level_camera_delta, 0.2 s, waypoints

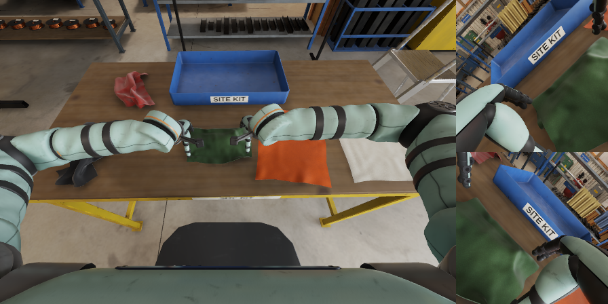R 57 468 338, -7 100 -1, -11 0 99, 81, tips 13 -10 103, 17 89 104, 4 89 105. L -125 469 324, 7 100 0, 4 0 -100, 81, tips 13 10 103, 18 -88 105, 3 -90 105. Base. Head 0 55. Camera 556, 0 86 52, 100 0 0

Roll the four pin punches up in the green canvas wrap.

R500501500t499501500i500498501m500499500 L500501500t500496500i500502500m500502500 B500500500
